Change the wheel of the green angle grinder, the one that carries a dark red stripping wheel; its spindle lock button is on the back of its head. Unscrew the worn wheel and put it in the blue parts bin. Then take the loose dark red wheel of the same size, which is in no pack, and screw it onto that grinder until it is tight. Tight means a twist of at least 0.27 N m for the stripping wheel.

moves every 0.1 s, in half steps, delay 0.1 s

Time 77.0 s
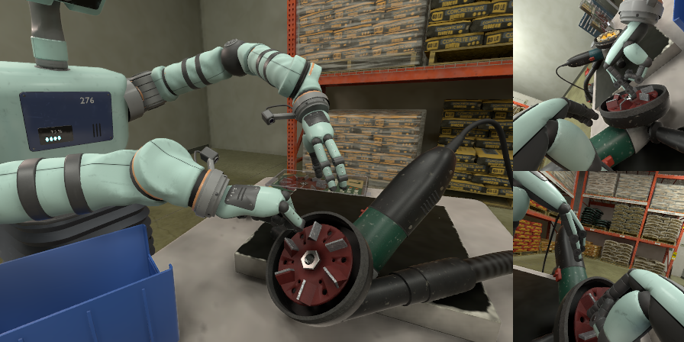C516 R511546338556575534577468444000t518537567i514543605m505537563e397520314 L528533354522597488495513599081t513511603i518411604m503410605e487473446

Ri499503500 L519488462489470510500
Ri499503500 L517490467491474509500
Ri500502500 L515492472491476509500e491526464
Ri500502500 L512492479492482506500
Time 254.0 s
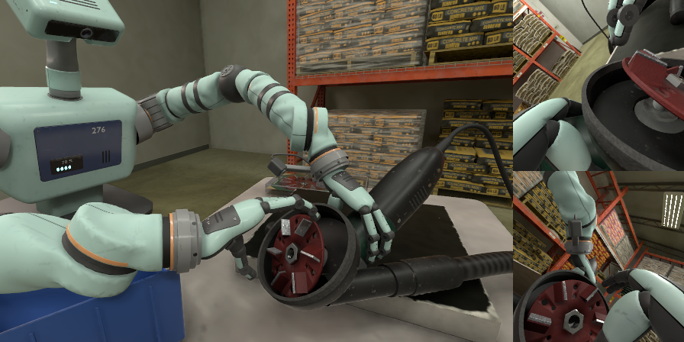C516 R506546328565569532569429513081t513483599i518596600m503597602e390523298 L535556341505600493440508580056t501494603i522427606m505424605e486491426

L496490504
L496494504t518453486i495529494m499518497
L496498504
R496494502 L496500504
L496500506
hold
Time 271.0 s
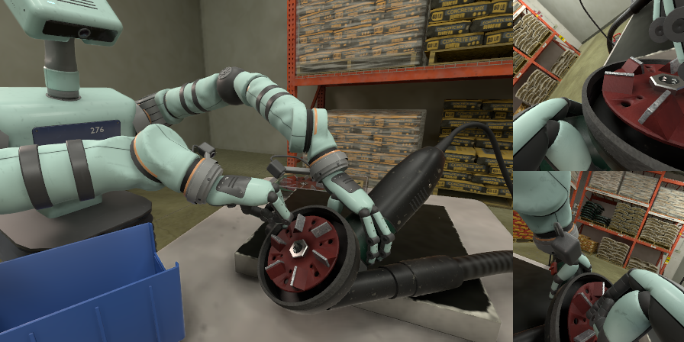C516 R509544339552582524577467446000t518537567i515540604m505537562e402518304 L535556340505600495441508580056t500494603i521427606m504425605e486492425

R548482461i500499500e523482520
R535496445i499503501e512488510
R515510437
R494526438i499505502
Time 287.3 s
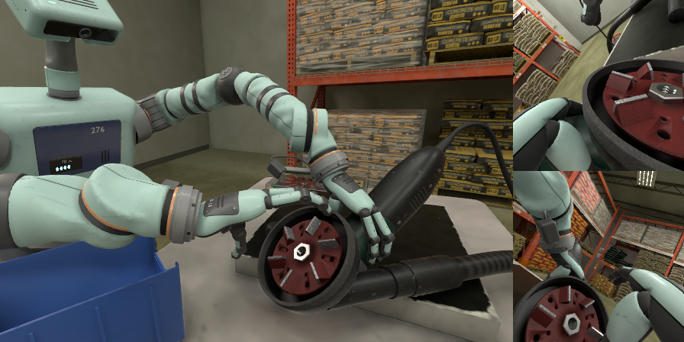C516 R507544329562573528579442480081t513469589i518610590m503611591e392515298 L535556340505600495441507580056t500494603i520427605m504425605e486492425

hold
hold
hold
R506506508t500502503i500498502m500497502
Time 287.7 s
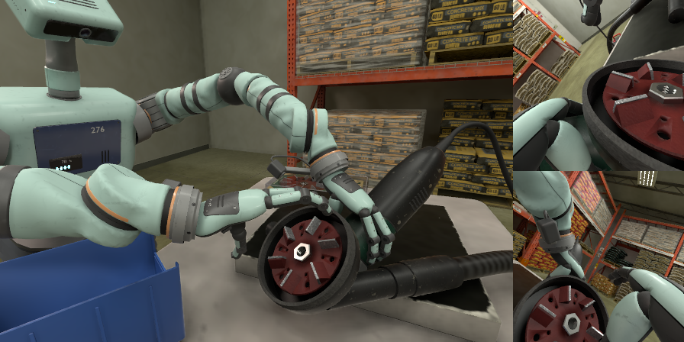C516 R507544329561574528579442481081t513469589i518610590m503611591e392510298 L535556340505600495441507580056t500494603i520427605m504425605e486492425

R515518513t500505505i500495504m500495504
R522524513m500495504
R523528515i500495504m500495504
R521524514i500496503m500496503e525524519
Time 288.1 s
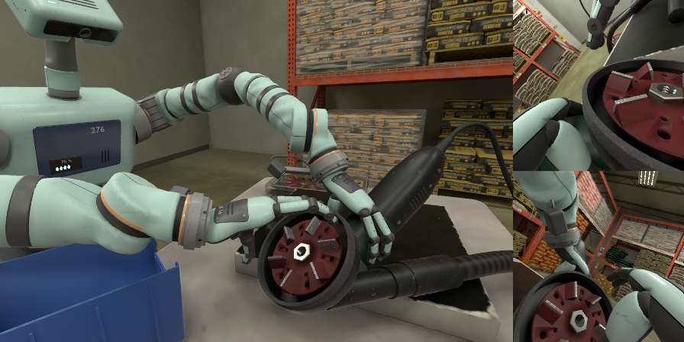C516 R509547330561574528579442481081t512472592i517607592m503608593e396514300 L535556340505600495441507580056t500494603i520427605m504425605e486492425

R515518513t500501501
R509510509t500502501
R505504506
Rt500504502i500496502m500498501
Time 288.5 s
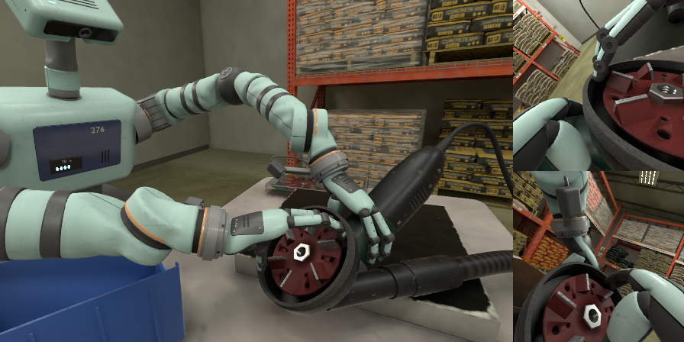C516 R513552332561574528579442481081t513474594i517602596m503603597e399517303 L535556340505600495441507580056t500494603i520427605m504425605e486492425

R502502504t500503502
hold
Ri500498501
Rt500504502
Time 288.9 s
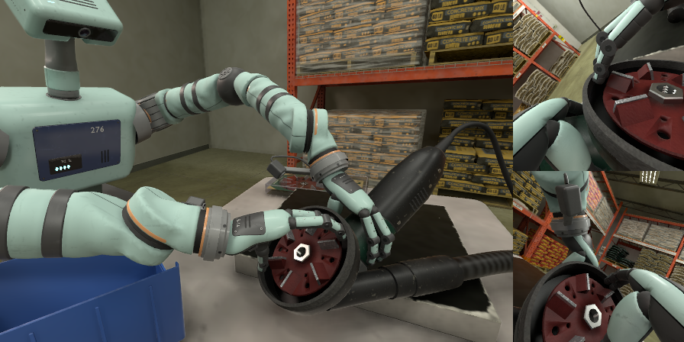C516 R514552332561574529579442481081t513474594i518601596m503601598e400517303 L535556340505600495441507580056t500494603i520427605m504424605e486493425

R503500505m500499500
R504498504t500504503
hold
hold
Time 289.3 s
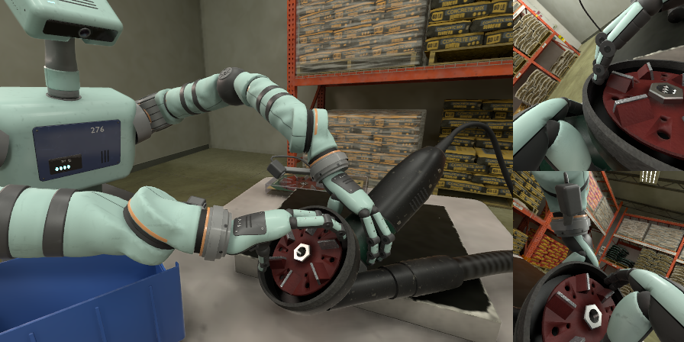C516 R514552332561574528580443481081t513473593i518601596m503601598e400517303 L535556340505600495441507580056t500494603i520427605m504424605e486493425

Rt500506503
Ri500497502m500499501
R504500504500502496500t500506503i500496502m500498501
Rt500507504i500494503m500497502
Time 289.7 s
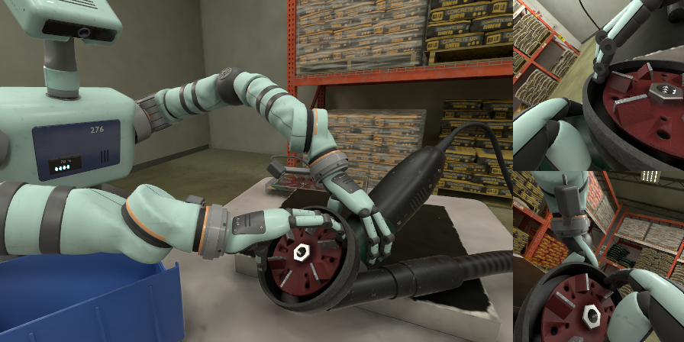C516 R513552332560575528580443481081t513477596i518601597m503601598e400515303 L535556340505600495441507580056t500494603i520427605m504424605e486493425

Ri499493504m500496502
Rt500507504i499492504
R504500504501502497500t500509504
R504502504507510501500t500510505i499492503
R504502504514520506500
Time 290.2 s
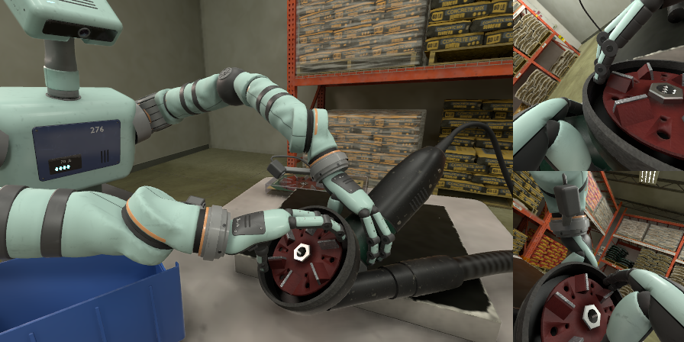C516 R514552332561574529579442480081t513477596i518600598m503599599e400517303 L535556340505600495441507580056t500494603i520427605m504424605e486493425

R504500504517524507500t501512505i499491504m500496501
R505500506519526506500
R504502504519526506500t504513506i498489504m500495501
R504502504517524507500t506514506i497489504
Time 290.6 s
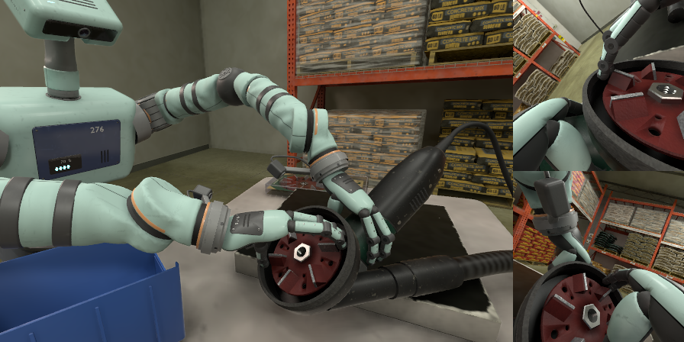C516 R513552332561574528578450462081t509478596i519600598m504599599e401515304 L535556340505600495441507580056t500494603i520427605m504424605e486493425

R504502504512516505500t508515506i497488504m499494501e514500511
Rt509516507i496488505m499494502
Rt509517507i496486505
hold
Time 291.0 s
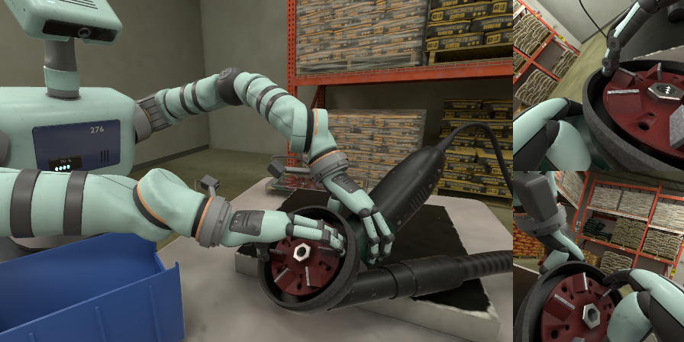C516 R513552332560575528576457451081t510478596i520600598m504599599e402514305 L535556340505600495441507580056t500494603i520427605m504424605e486493425

R505500506502506499500t508519507i496485505m500493502
R505500506507512501500t508520507i496484505
R505502506513518505500t508522507
R505502506511514504500
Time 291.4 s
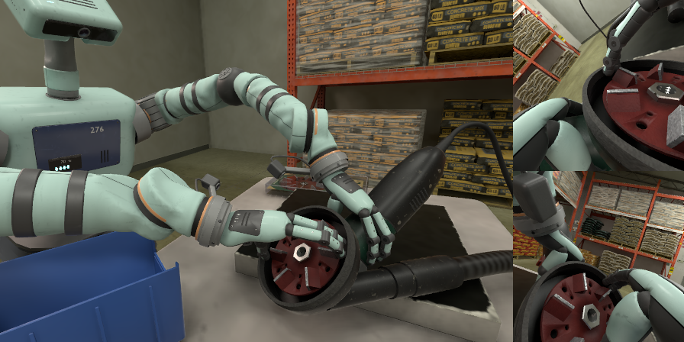C516 R513552332561574528575458448081t511478597i519599598m503599599e402514305 L535556340505600495441507580056t500494603i520427605m504424605e486493425

Rt509523508i497483506m500492502
Rt509524508i497481506m500491502
hold
Rt505519507i497485505m500493501
R502500504500502500500t502506503i499495502m500498501
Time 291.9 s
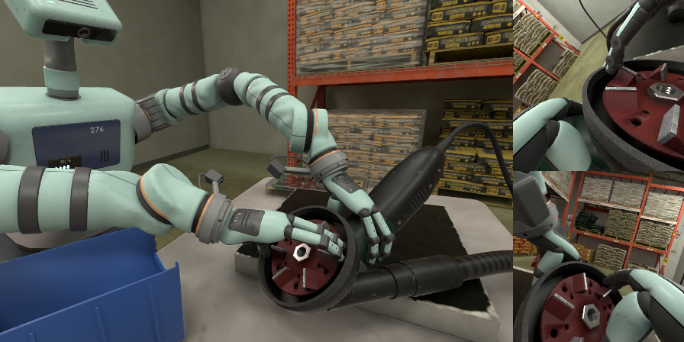C516 R513552332561574528573462443081t511478597i518599598m503599599e402514305 L535556340505600495441507580056t500494603i520427605m504424605e486493425

R499496503500500500500t500500499i500501500m500501500
R496494502t499498499i500501499m500501499
R493488499t499497498i500501499m500501498
R483476493t500497498m500501498
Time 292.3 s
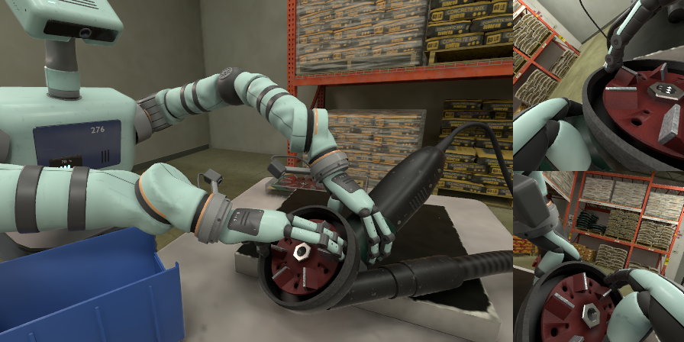C516 R513552332560574529573462444081t511477596i519602597m503601598e402514305 L535556340505600495441507580056t500494603i520427605m504425605e486493425

R470462488499500498500i500501499m500501499
R452450479497498499500t501500500m500502499e460460473 L501500506
R442444473496494500500t501500500i499501499
R445448474496492500500t501500500
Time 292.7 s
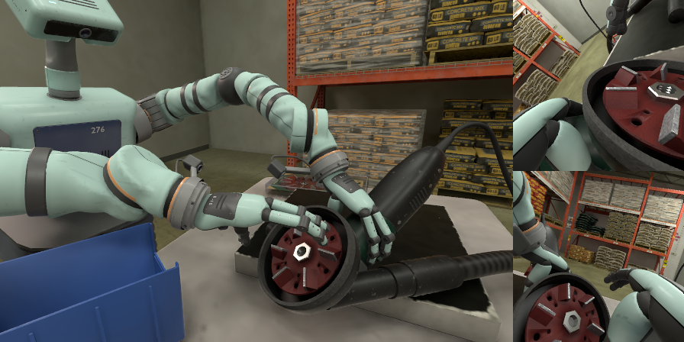C516 R505543328561574528573461445081t511475595i519602596m503602597e396509300 L535556340505600495441507580056t500494603i520427605m504425605e486492425

R451456477496492500500t501500500m501501500 L500502504t519452486m499518497
R462466483496494500500
R474474488
R487486495
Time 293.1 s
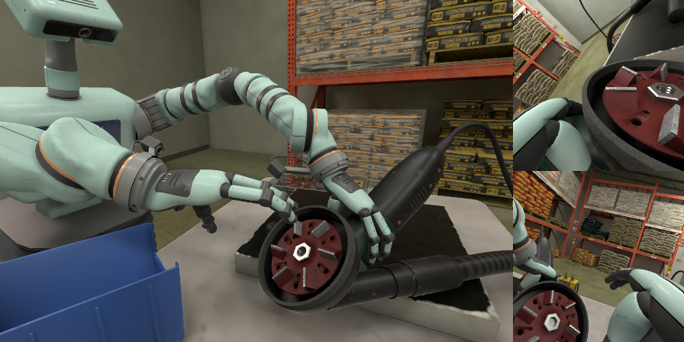C516 R496535322560575528576459449081t512475595i518603595m503603597e384501295 L535556340505600495441507580056t500494603i520427605m504425605e486493425

hold
hold
L501496506493494504500
L502492508491494504500
L503488510488494504500
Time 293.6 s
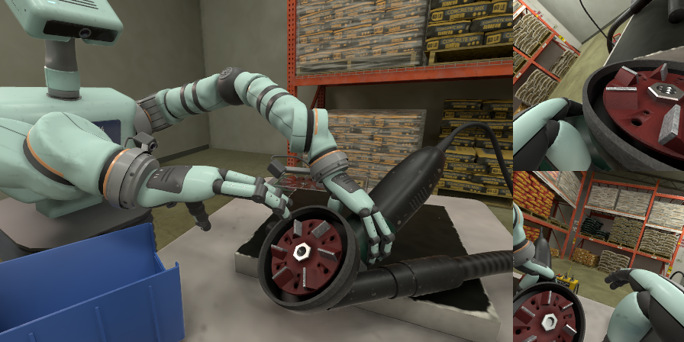C516 R495535322560575529576459449081t512475595i518603595m504604597e382499294 L535556340505600494441507580056t500494603i520427605m504425605e486493425

L503482510488494504500
L503478510487494506500
L502476508487494506500
R496494504 L502474508488494504500
